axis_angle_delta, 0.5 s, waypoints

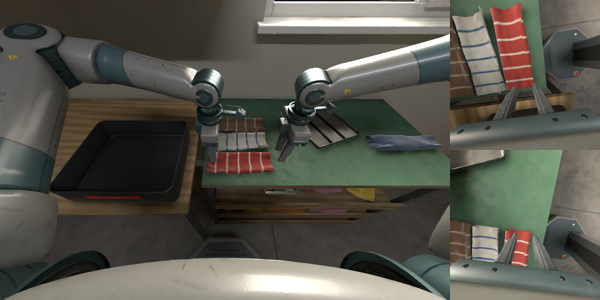R 462 -205 104, 1 0 -100, -100 0 -1, 40. L 462 44 103, 1 0 -100, -100 0 -1, 40. Base. Head 0 52. Camera 126 2 553, 61 0 -79, 0 -100 0

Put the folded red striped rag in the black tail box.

right position: 0.4 -0.3 -0.3; rotation: 0.56 0.78 -0.29 0.3
left position: 0.4 -0.3 -0.2; rotation: 0.60 0.80 -0.02 0.3
base: -2.2 2.1 0.0
head: 0.2 0.0
